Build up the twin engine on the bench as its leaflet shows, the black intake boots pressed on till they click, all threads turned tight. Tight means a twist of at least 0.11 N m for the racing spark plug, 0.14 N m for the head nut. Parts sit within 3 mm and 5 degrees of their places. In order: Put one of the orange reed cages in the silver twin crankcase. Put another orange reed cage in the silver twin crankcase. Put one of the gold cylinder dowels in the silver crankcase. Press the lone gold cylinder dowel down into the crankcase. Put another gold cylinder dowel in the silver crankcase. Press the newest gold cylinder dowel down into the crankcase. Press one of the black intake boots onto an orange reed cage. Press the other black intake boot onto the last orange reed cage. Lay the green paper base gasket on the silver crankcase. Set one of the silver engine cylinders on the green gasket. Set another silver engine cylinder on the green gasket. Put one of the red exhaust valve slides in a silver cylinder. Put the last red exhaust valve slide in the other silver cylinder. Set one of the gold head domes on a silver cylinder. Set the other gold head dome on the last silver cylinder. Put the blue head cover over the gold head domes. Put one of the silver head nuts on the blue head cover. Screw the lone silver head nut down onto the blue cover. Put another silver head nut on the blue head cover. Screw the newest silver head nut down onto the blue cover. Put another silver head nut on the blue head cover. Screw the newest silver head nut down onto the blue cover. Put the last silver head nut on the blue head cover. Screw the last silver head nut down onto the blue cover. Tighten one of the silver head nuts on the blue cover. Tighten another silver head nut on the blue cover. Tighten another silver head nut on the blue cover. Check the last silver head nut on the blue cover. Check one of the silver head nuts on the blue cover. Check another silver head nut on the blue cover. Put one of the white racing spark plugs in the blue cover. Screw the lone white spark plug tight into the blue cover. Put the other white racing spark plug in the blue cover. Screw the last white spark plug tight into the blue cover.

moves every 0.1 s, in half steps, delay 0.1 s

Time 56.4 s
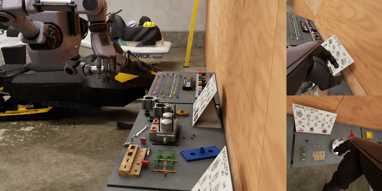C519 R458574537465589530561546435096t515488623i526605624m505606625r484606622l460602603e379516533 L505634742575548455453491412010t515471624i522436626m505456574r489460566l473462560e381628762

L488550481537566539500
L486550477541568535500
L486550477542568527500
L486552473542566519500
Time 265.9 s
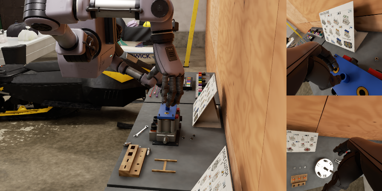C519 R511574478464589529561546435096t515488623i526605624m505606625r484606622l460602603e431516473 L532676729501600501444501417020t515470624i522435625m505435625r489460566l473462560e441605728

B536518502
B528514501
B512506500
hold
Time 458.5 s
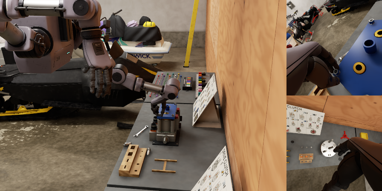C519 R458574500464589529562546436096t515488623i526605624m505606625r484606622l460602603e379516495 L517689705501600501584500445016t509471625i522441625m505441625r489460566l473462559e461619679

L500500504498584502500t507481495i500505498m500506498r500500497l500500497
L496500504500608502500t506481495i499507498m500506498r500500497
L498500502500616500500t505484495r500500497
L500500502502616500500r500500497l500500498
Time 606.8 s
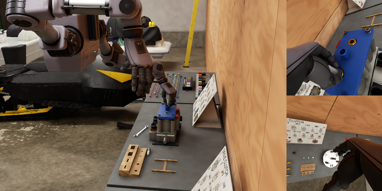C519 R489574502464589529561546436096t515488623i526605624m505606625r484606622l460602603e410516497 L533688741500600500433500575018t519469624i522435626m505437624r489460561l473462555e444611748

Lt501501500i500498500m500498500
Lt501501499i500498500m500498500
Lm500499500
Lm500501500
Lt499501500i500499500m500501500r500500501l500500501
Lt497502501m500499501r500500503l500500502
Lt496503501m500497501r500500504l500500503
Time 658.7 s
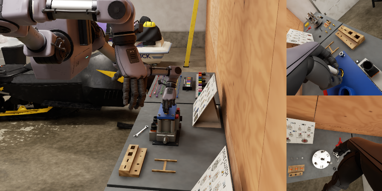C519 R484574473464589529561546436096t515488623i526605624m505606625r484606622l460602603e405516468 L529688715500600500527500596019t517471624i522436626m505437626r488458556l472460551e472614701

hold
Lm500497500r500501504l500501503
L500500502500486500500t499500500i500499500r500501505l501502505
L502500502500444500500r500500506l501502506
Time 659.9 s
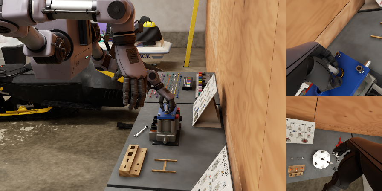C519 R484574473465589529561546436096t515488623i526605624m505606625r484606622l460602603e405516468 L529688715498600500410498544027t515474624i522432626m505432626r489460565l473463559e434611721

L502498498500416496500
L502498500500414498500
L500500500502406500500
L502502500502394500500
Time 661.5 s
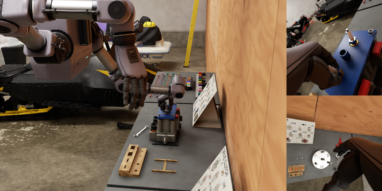C519 R484574473464589529561546436096t515488623i526605624m505606625r484606622l460602603e405516468 L529688714501600500571500430017t515471625i522438626m505439626r489460565l473463559e468630677

L500502500500602500500t501492498i500504498m500503498r500500499l500500499
L500500500500614500500t501488497i500506498m500503498r500500497l500500497
L500498502500614500500t501489497i499507498
L502500502500612500500t501488497m500504498r500500497
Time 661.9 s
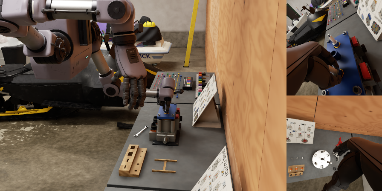C519 R484574473464589529561546436096t515488623i526605624m505606625r484606622l460602603e405516468 L529688714500600500508500400015t515469624i522438625m505440625r489460564l473463557e452636679

L502500500500614498500t501487496i499508498m500505498r500500497l500500498
L502498500500612498500m500504498l500500498
L500498500498612498500r500500497l500500498
L500500500498614498500r500499497l500499498
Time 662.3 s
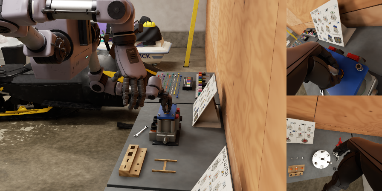C519 R484574473464589529561546436096t515488623i526605624m505606625r484606622l460602603e405516468 L529688714499600501431500428014t515469624i522438625m505441625r489460560l473463555e432634693

L502498500498608498500
L502498500498600500500
L502500500498596500500r500499498l500499498
L500500500498588500500
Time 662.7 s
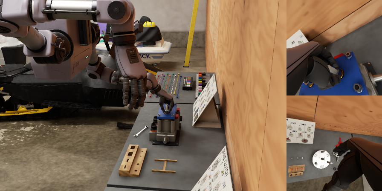C519 R484574474464589529561546436096t515488623i526605624m505606625r484606622l460602603e405516468 L529688714500600501400500507014t514469624i522439625m505441625r488458557l473462553e426618716

L500500500498584500500
L500500500498586500500
L500498500500590500500r500499500l500499499
L500498500500592502500
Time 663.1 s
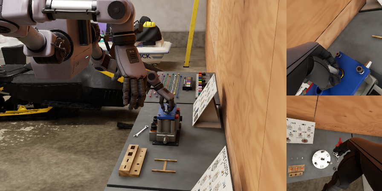C519 R484574473464589529561546436096t515488623i526605624m505606625r484606622l460602603e405516468 L529688715500600501418500557014t515469624i522438626m505441625r488458556l473461551e433611721

L500500500500600502500
L500500500498612502500t501490498i499507498m500503499
L500498500500612502500t500496499i500503499m500501499
L500498500500610502500t500501500i500501500m500500499
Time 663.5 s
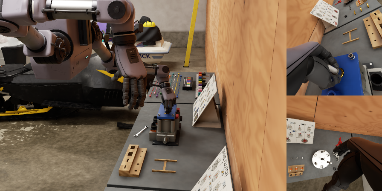C519 R484574473464589529561546436096t515488623i526605624m505606625r484606622l460602603e405516468 L529688715501600500479500598014t515468624i522437626m505440625r488457556l472460551e452614714

L500500498500578504500i500500499m500499500
L498500496500538506500t499502500i500500499
L496502500502472504500t500502500m500498501
L496502502502418502500t500503500i500498500m500497500
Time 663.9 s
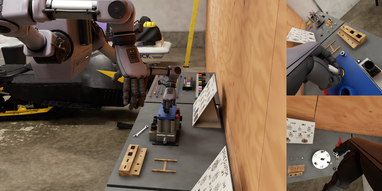C519 R484574473464589529561546436096t515488623i526605624m505606625r484606622l460602603e405516468 L529688714501600499522500598017t515470624i522436625m505439625r488457556l472460551e472614702

L494502502500394502500t500504500i500496501m500496500
L498500498498388500500t500502500
L500500496498392500500i500498500
L496500496498400500500m500498500r500501501l500501501
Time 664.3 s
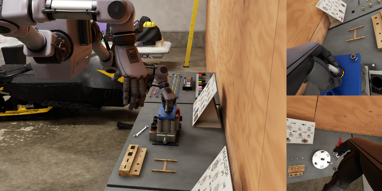C519 R484574473465589529561546436096t515488623i526605624m505606625r484606622l460602603e405516468 L529688715499600501448498586024t515473624i522432626m505435625r488457556l472460551e449614716

L498500496498404498500m500497500r500502504l500501504
L498500496498410496500t500501500r500501505l500501504
L500500496500414496500r500501505l500501505
L502500496500414498500r500501505l500501505
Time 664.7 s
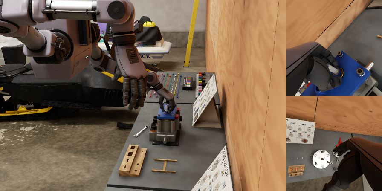C519 R484574473464589529561546436096t515488623i526605624m505606625r484606622l460602603e405516468 L529688715499600500406499535026t515473624i522432626m505433625r488459560l473461554e432612721

L502500498500410498500r500501505
L500502498500408498500
L500502500502398500500l500500501
L502500500502388500500
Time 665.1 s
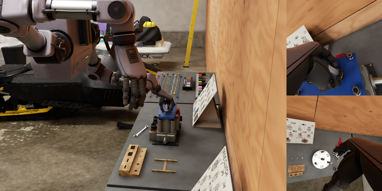C519 R484574473464589529561546436096t515488623i526605624m505606625r484606622l460602603e405516468 L529688715500600499404499471027t515474624i522432626m505432625r489460566l473462559e425622711

L502500500502384500500
L500500500502382500500
L500500498502384500500
L494500502502382502500
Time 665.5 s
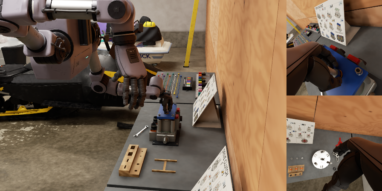C519 R484573473465589529561546436096t515488623i526605624m505606625r484606622l460602603e405516468 L530688714501600499457499410026t515474624i522432626m505433625r489460566l473462559e434634692

L490504505502384504500m500499501
L492504501500382504500t500499501i500503500m500501501
L502498498500382502500t500497501i499506500m500504501
L502498498502396502500t500496501m500505500
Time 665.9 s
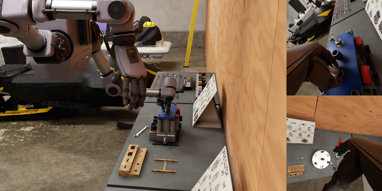C519 R484574473464589529561546436096t515488623i526605624m505606625r484606622l460602603e405516468 L529688714501600499539499408025t515474624i522433626m505433625r489460566l473462559e454635679

L500498500502434502500t500494500i499506500m500506500
L498498498500470502500t500494500i500501500m500506500
L498500498t500496499m500501499
Lt501494498i500504498m500502498
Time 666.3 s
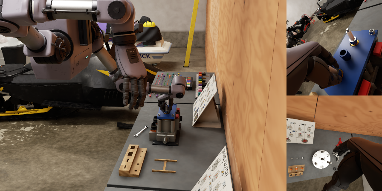C519 R484574473464589529561546436096t515488623i526605624m505606625r484606622l460602603e405516468 L529688714500600500573500432017t515470625i522437626m505439626r489460566l473462559e469629677

Lt501489496i499508497m500504497r500500497l500500498
hold
L500498500500512500500r500500497l500500497
L500498500500554500500t500489497r500500497
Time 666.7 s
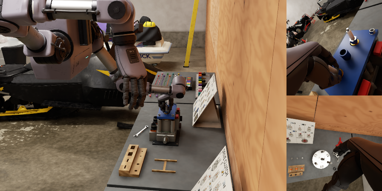C519 R484574473464589529561546436096t515488623i526605624m505606625r484606622l460602603e405516468 L529688714500600500572500431015t515468624i522438625m505439625r489460563l473462557e469629677

L500500500500594500500i499508498l500500498
L500500500500612498500m500504499r500500497l500500498
L500498500500616498500t501487496m500505498r500499497l500500498
L500498502502616498500t502486496i499509497l500499498
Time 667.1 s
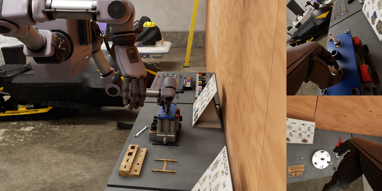C519 R484574473464589529561546436096t515488623i526605624m505606625r484606622l460602603e405516468 L529688714500600500514500401015t514468624i522438625m505439625r489459560l473462555e454635679

L500500502500612498500r500499497l500499498
L500498502500612498500l500499498
L500498500500614498500r500499498l500499498
L500498500500616500500
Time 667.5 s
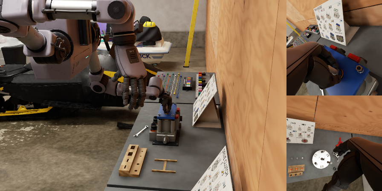C519 R484574473464589529561546436096t515488623i526605624m505606625r484606622l460602603e405516468 L529688714500600501429500430014t515468624i522438625m505440625r488458556l472461552e429632696

L500498500498614500500
L500498500498606498500
L500498500496598498500
L500498502498592500500
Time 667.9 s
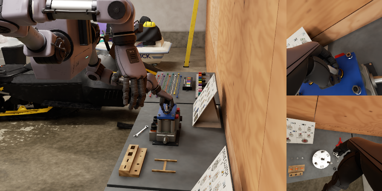C519 R484574473464589529561546436096t515488623i526605624m505606625r484606622l460602603e405516468 L529688714500600501400500492014t514468624i522438625m505439625r488458556l472460551e425622711

L500500502498588500500
L500500502498586500500
L500498502498586500500
L502498500498588502500
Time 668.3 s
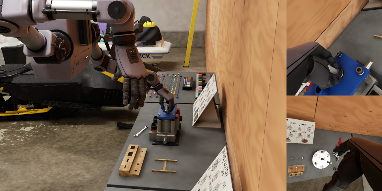C519 R484574473464589529561546436096t515488623i526605624m505606625r484606622l460602603e405516468 L529688715500600501416500554014t515468624i522438625m505439625r488458556l472460551e432612721

L502498500498596502500
L502498500498606500500t502487496m500504499l500499500
L502498502500612500500t501494498i500505499m500502499
L502498500500614502500t499500500i500501500m500499500l500501500
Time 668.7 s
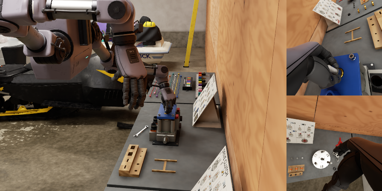C519 R484574473464589529561546436096t515488623i526605624m505606625r484606622l460602603e405516468 L529688715501600500473500596014t515468624i522437625m505439625r488458556l472460551e450614715

L500498498500592504500t499501500i500500499l500501500
L500498496500548504500t499501500i500500499
L498500500500492504500t500501500m500499500
L498500502500436502500t500501500i500499500m500498500
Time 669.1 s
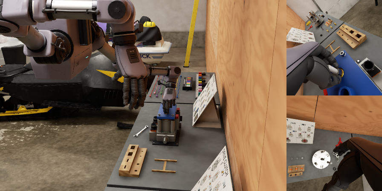C519 R484574473464589529561546436096t515488623i526605624m505606625r484606622l460602603e405516468 L529688714501600500524500597018t515470624i522436625m505439625r488458556l472461551e472614702

L496500502500402502500t500504499i500496500m500495500r500500501l500500501
L496500500500392502500t500504500i500496500m500495500r500501505l500501504
L500500498498394500500l500501505
L500500496498398498500r500501505l500501505
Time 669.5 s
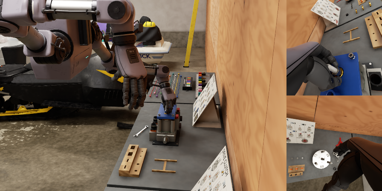C519 R484574473464589529561546436096t515488623i526605624m505606625r484606622l460602603e405516468 L529688715499600501450498586026t515474624i522432625m505433625r488458560l473462555e446613717

L498500498498400498500r500501505l500501504
L500498496498408496500i500501500m500499501r500501505l500501503
L502498496498414496500
L502500496500414498500l500500501
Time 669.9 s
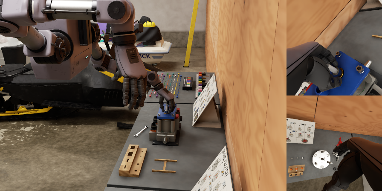C519 R484574473464589529561546436096t515488623i526605624m505606625r484606622l460602603e405516468 L529688715499600501410499543027t515474624i522432625m505432625r489460565l473463559e433612721

L500500498500412498500
L500500498500410498500
L502500500500400498500
L502500500502394498500t500497500i500502500m500503500
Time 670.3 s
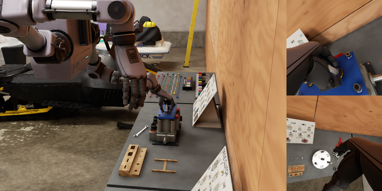C519 R484574473464589529561546436096t515488623i526605624m505606625r484606622l460602603e405516468 L528688715499600499402499480027t515474624i522432625m505432626r489460566l473462559e425620713

L502500500502390498500t500495500i500504500m500506500
L502500500502406500500
L502498498502438500500t500495500i500504500m500506500
L502498500502484500500t501501500i500504500m500506500
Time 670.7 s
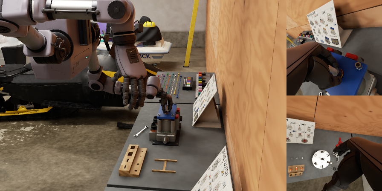C519 R484574473464589529561546436096t515488623i526605624m505606625r484606622l460602603e405516468 L529688714500600500438500422019t514471625i522436625m505437626r489460566l473462559e430633695

L500500502500538500500i500504500m500501499
L498500502500576500500i500505500
L498500500500590500500t500498499i500501500m500502499
L500500498500592500500t500492498i500502499m500505499
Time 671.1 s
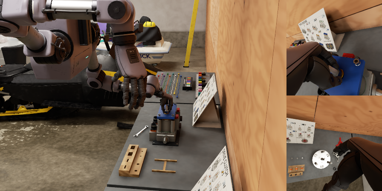C519 R484574473464589529561546436096t515488623i526605624m505606625r484606622l460602603e405516468 L529688715500600500416500445018t515472625i522438626m505439625r489460566l473462559e427630700

L500500498500594500500t501487497i500505498m500507498r500500497l500500498
L498500500498592500500
L500500500498588500500t500494499i500501499m500501499r500500499l500500499
L500500500498578500500t500502500i500496500m500494500r500500502l500500501
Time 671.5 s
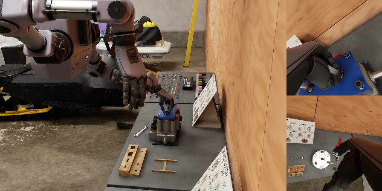C519 R484574473464589529561546436096t515488623i526605624m505606625r484606622l460602603e405516468 L529688715500600501402500518015t516469624i522438625m505441625r489460563l473462558e428616717

L500498498498552500500t499505500i501494500m500491500l500500502
L500498498498526498500t499506500m500491501
L500500498498510500500
Lt500501500m500499500
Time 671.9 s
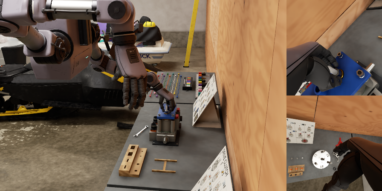C519 R484574473464589529561546436096t515488623i526605624m505606625r484606622l460602603e405516468 L529688714501600500409501542027t515474624i522432625m505432625r489460566l473462559e431612721

L500500500500500500500
hold
hold
L500500500500508500500
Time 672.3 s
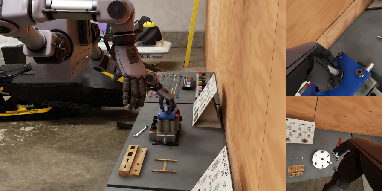C519 R484574473464589529561546436096t515488623i526605624m505606625r484606622l460602603e405516468 L529688714500600500409500542027t515474624i522432625m505432625r489460566l473462559e431612721

L500500500500514500500t500499500i500502500m500502500
L500500502500516502500t500495500i500505500m500505500
L500500500500516502500
L500500500500512500500t500496500i499505500m500505500
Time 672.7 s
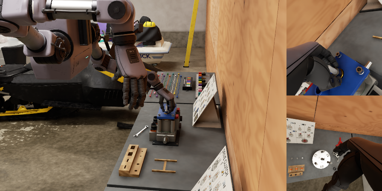C519 R484574473464589529561546436096t515488623i526605624m505606625r484606622l460602603e405516468 L529688715500600500414500551022t515472624i522435625m505435625r489460566l473462559e433611721

Lt500496500i499506500m500505500
L500500500500500500500t500501500i500501500m500505500
L500500500500502500500t500499500i500502500m500501500
L500502502500522500500t501492498i500504498m500502498r500500499l500500499
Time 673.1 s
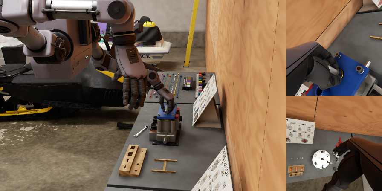C519 R484574473464589529561546436096t515488623i526605624m505606625r484606622l460602603e405516468 L529688714500600500416500554018t515471625i522437626m505439626r489460566l473462559e434611721

L498502502500542500500t501485496i499508498m500505497r500500497l500500497
L500500500500552500500t501488497i499507498
L500498500500556500500t500487496i499508498r500500497
L502500500500554500500t499486496i499509497m500506498r500500497l500500498
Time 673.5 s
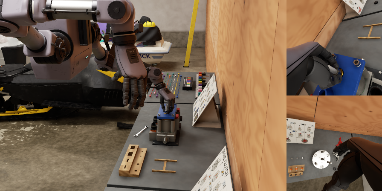C519 R484574473464589529561546436096t515488623i526605624m505606625r484606622l460602603e405516468 L529688715500600500435500576015t517469624i522438626m505440625r489459563l473462557e440611720

L502500500500556500500t498485495l500500498
L502498500500554502500r500500497l500500498
L502498498500550502500t498488496i499507497m500504498
L500498498500532500500t499496499i500503499m500501499r500500501l500500501
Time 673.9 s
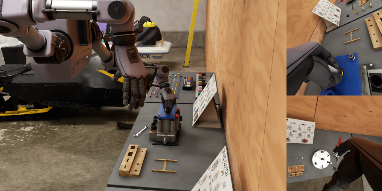C519 R484574473464589529561546436096t515488623i526605624m505606625r484606622l460602603e405516468 L529688715500600500470500595014t518468624i522438626m505441625r489459559l473462555e451614715

L500500498500514500500t500501500i500501500m500499500
Li500499500m500498500
Lt501501500m500498500
Li500499500m500498500
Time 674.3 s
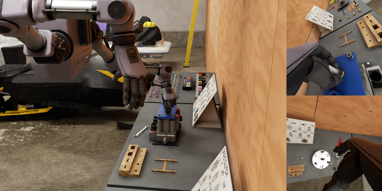C519 R484574473464589529561546436096t515488623i526605624m505606625r484606622l460602603e405516468 L529688715500600500480500598018t518471624i522437626m505439624r489459561l473462556e456615712

Lt500502500i500497500m500496500
Lt499505500i501495500m500494501r500500502l500500501
Lt498505500r500500503l500500502
Lt498502500r500500504l500500503
hold
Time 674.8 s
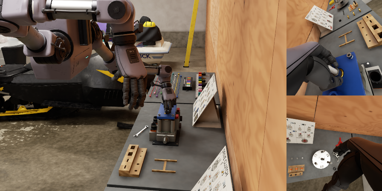C519 R484574473464589529561546436096t515488623i526605624m505606625r484606622l460602603e405516468 L529688714500600500480500598027t517475624i522432626m505434625r489460563l473462557e456615712

Lt499499500
Lr500500501l500500501
Li500501500
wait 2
L500484500500490500500t500503500i500497500m500496500
L500468502500478500500i500496500
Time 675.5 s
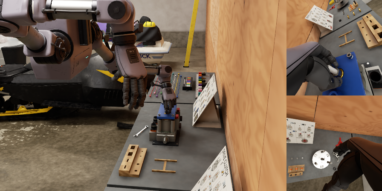C519 R484574473464589529561546436096t515488623i526605624m505606625r484606622l460602603e405516468 L529688714500600500480500598027t515475624i522432626m505433625r489460566l473462559e456615712

L498448504502466500500
L500434500500456500500i500499500
L504422496500446500500t500503500i500497500m500497500
L508420493498442500500t500506500i501495500m500494500
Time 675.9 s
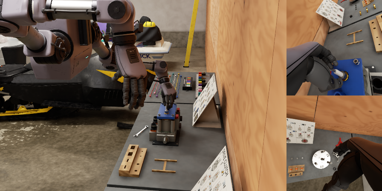C519 R484574473464589529561546436096t515488623i526605624m505606625r484606622l460602603e405516468 L529678715500600501457499590034t515478624i523429626m505429625r489460566l473462559e445607722

L511426489498444498500
L513436487498448498500
L511452487498460500500
L509468489498472500500
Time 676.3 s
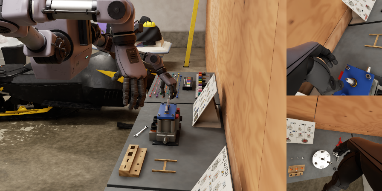C519 R484574473464589529561546436096t515488623i526605624m505606625r484606622l460602603e405516468 L531663713500600501425499566044t515483624i523424626m505423625r489460566l473462559e439584736

L506484494
hold
hold
hold
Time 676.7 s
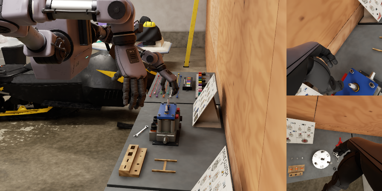C519 R484574473464589529561546436096t515488623i526605624m505606625r484606622l460602603e405516468 L532658711500600500418500557045t515483624i523424626m505423625r489460566l473462559e441573738

hold
L500500500500498500500
hold
L500500500500500500500
